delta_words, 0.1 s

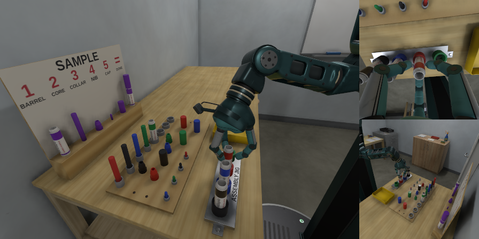R 116 324 365, -2 100 0, 83 1 56, 37, tips 0 -27 152, 23 13 152, -22 13 151. Base. Camera 406, -3 50 87, 100 6 0

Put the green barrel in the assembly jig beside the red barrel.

R right 0 open 2t500499500i500500501m498501501 B500500500
